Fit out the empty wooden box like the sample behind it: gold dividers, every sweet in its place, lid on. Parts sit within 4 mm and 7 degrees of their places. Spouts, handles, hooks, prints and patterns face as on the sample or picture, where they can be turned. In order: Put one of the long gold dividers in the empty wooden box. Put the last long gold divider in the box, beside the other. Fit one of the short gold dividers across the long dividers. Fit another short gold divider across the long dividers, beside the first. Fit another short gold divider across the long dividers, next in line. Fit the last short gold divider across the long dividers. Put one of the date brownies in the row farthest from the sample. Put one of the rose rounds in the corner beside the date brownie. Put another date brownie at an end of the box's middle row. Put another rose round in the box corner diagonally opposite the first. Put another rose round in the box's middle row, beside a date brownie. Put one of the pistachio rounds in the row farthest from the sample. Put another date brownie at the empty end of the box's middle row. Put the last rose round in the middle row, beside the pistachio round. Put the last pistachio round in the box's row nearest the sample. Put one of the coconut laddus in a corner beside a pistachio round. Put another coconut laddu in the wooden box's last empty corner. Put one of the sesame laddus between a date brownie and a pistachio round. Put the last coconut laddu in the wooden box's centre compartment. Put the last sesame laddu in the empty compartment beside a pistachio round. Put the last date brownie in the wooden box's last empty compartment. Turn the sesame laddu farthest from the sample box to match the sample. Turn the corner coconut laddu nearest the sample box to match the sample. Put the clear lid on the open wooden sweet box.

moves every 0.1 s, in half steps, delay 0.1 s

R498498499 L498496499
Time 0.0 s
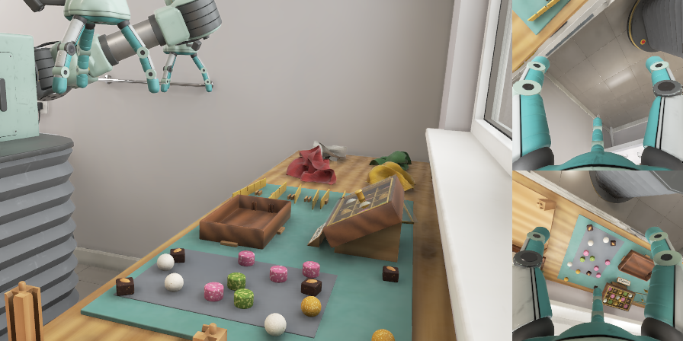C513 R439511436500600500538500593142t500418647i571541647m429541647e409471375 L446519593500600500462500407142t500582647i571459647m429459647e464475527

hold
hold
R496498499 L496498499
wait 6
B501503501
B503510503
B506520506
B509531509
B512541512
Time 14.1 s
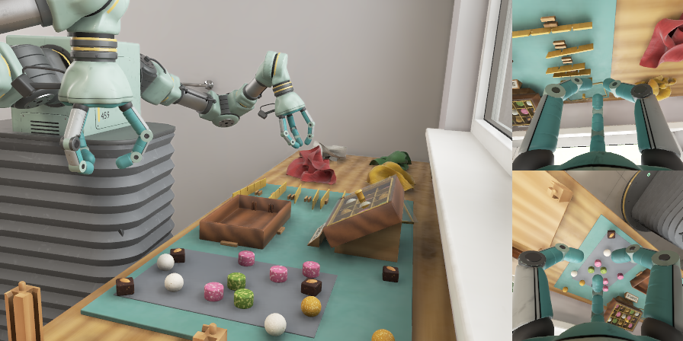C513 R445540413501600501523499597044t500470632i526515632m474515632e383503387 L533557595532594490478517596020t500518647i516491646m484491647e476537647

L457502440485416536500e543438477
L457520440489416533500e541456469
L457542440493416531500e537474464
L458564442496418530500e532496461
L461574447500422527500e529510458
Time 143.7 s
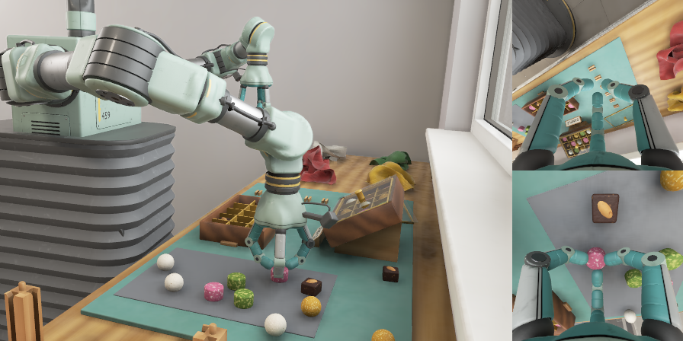C513 R512590444500600500411500454024t500477632i516509632m484509632e454504414 L500540597501600500531500595015t500515647i514492647m487492647e470502656

R495492506
R493480512i496497498
R488460531
R482436553
R473430579
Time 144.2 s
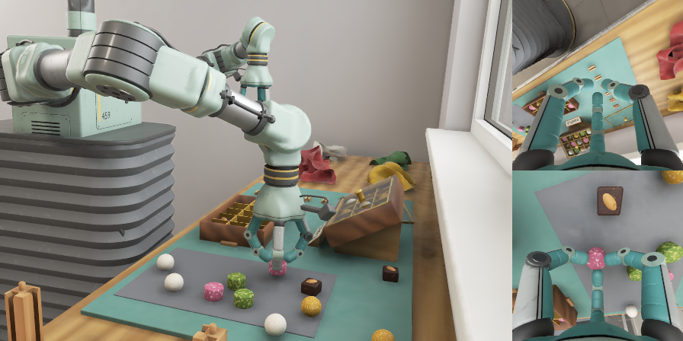C513 R511585448500600500411500454024t500477633i516510633m484509633e454500414 L501540597500600500531500595015t500515647i514492647m487492647e470502656

R469440599
R464462613500502500500
R463482621e539482549
R463494621
R461498622
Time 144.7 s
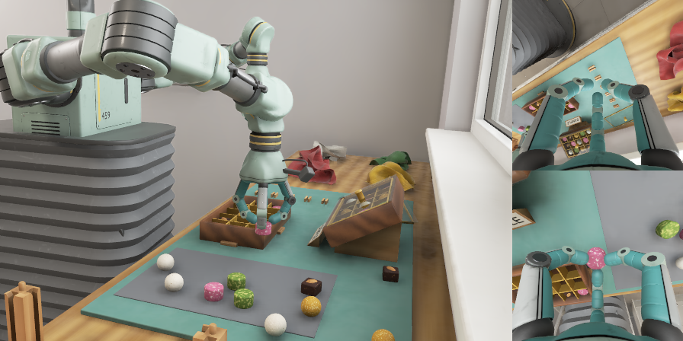C513 R504577470501600500411500454024t500477633i516510633m484509633e458494420 L500540597500600500531500595015t500515647i514492647m487492647e470502656

R462498618
R463498613
R467498599500502500500
R474496581
R480504558
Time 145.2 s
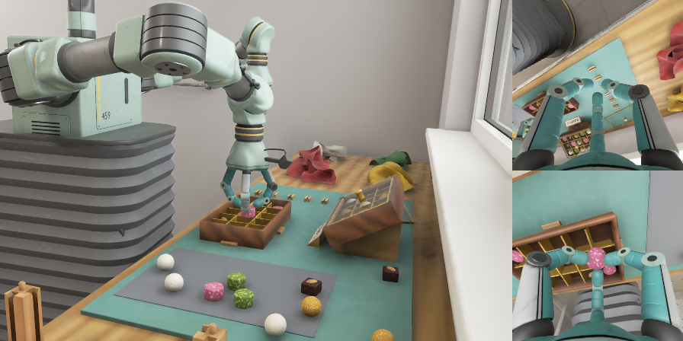C513 R496577496500600500411500455024t500477633i516510633m484509633e468493436 L500540597500600500531500595015t500515647i514492647m487492647e470502656

R487514535
R491526517
R495532506
R496532501
R498526499
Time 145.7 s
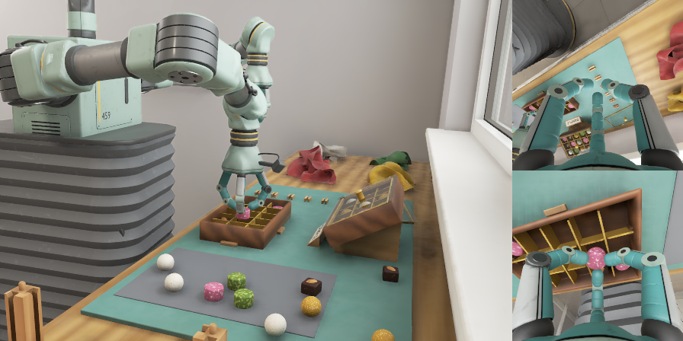C513 R494583501500600500411500455024t500477633i516510633m484509633e471497440 L501540597500600500531500595015t500515647i514492647m487492647e470502656

R498520499t500504498i497496498m504497498
R498512499
R498506499
hold
hold
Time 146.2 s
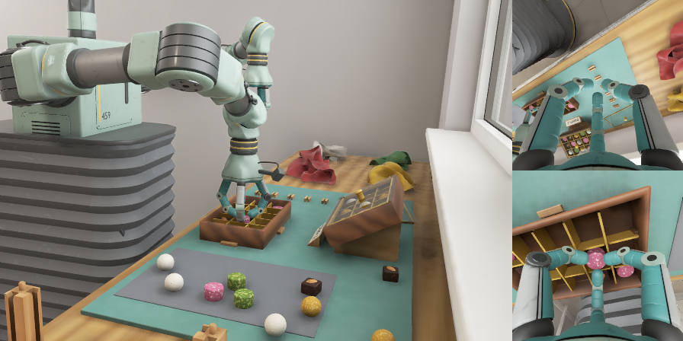C513 R494586501500600500411500455024t500477633i517509633m484509633e472500440 L500540597500600500531500595015t500515647i514492647m487492647e470502656

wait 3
R498498501
R496500501
hold
R496502499t500503498i497498498m503497498
Rt500501499i499499499m501499499
Rt500499500i501500500m499500500
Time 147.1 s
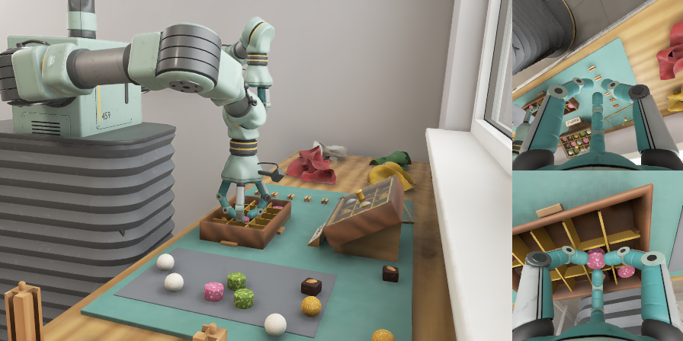C513 R494587501500600500411500455024t500477633i517508633m484509633e472500440 L500540597500600500531500595015t500515647i514492647m487492647e470502656

Rt500498500i502501500m498501500
Rt500496500i504502500m497502500
Rt500495500i504503500m495503500
Rt500498500i504503500m493504500
Ri503503500m495503500
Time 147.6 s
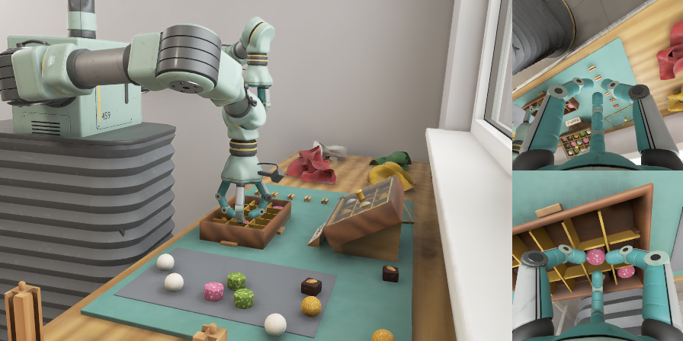C513 R494587501500600500411500455033t500473633i521511633m480511633e472500440 L500540597500600500531500595015t500515647i514492647m487492647e470502656

Rt500501500m498502500
Rt500501500i501501500
R498496499t500498500i503502500m497502500
R497486488500496500500t500496500i504503500
R497474476500492500500i503502500
R497468449500484500500m498501500
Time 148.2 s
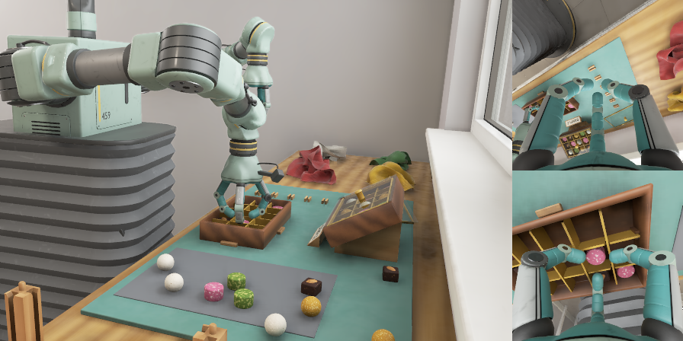C513 R494586500500600500411500454042t500471633i525514633m475514633e471499439 L501540597500600499531500595015t500515647i514492647m487492647e470502656

R496470424500478500500
R495480397500470500500
R496488380500464500500
R495494370500460500500
R494498368500458500500
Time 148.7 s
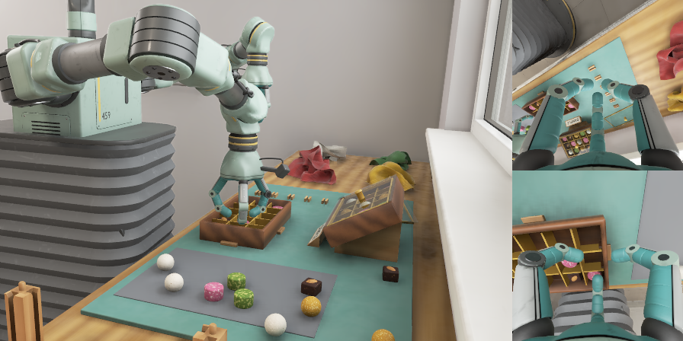C513 R494581484500600500420500440044t500469633i526515633m474515633e463495427 L500540597500600499531500595015t500515647i514492647m487492647e470502656

R494498366500458500500
R496498368500458500500
R496498368500458500500
R496498372500460500500e440494453
R496498387498464501500
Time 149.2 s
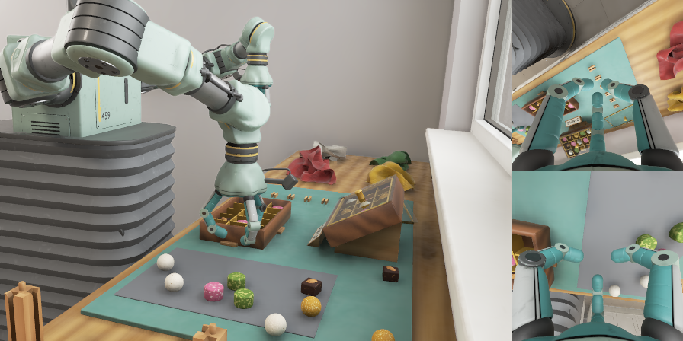C513 R494581452500600501445500416044t500469633i526515633m474515633e445493408 L500540597501600499531500595015t500515647i514492647m487492647e470502656

R496496407498470501500
R495498435498478501500
R498500457500486500500e481514485
R498510478e493526490
R497520490e500530494
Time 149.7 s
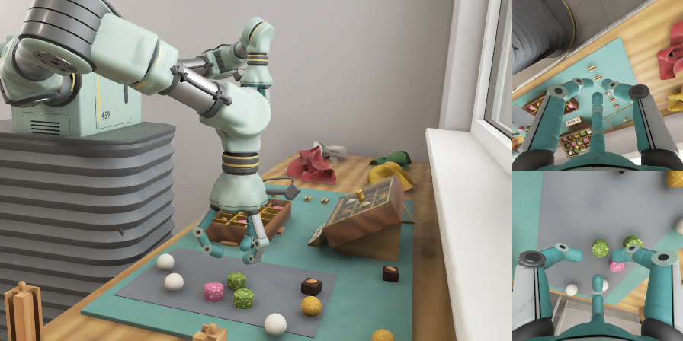C513 R494581435500600500462500408044t500469633i526515633m474515633e438494403 L500540597501600500531500595015t500515647i514492647m487492647e470502656

R498520499e506524498
R498516501
hold
hold
hold
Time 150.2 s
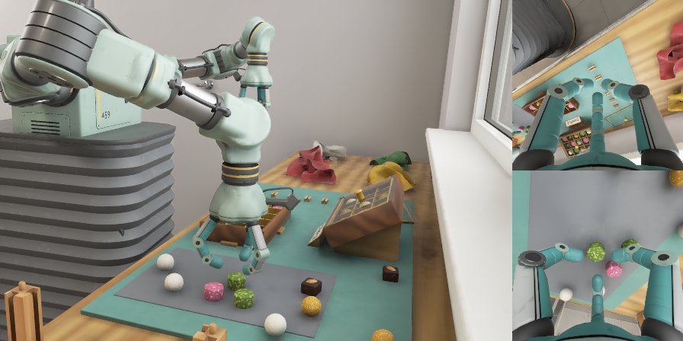C513 R494585435500600500462500407044t500469633i526515633m474515633e438497402 L500540597501600500531500595015t500515647i514492647m487492647e470502656

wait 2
R498502501
R498508501499498498500
R498514501
R498516501
R498516501
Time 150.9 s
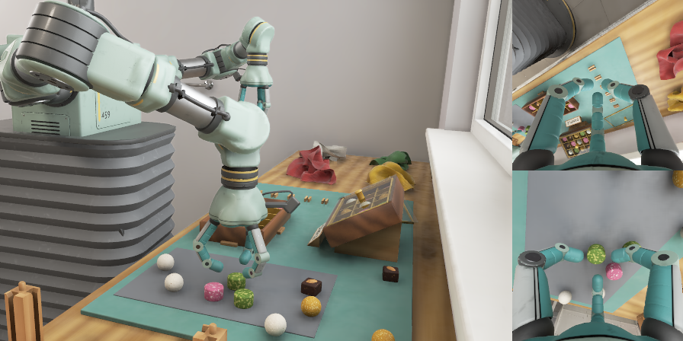C513 R494587435500600500463500407044t500469633i526515633m474515633e439499402 L500540597500600500531500595015t500515647i514492647m487492647e470502656

R498514501
R498512501
R498508501
R498504501
hold
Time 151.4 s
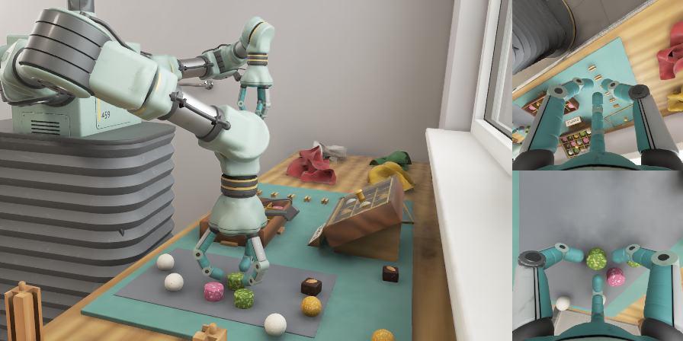C513 R494590435500600500463500407044t500469633i526515633m474515633e439500402 L500540597500600500531500595015t500515647i514492647m487492647e470502656

hold
Rt500503500i495497500m505497500
hold
Rt500505500
Rt500505500i495497500m505497500
Rt500505500i495497500m505497500
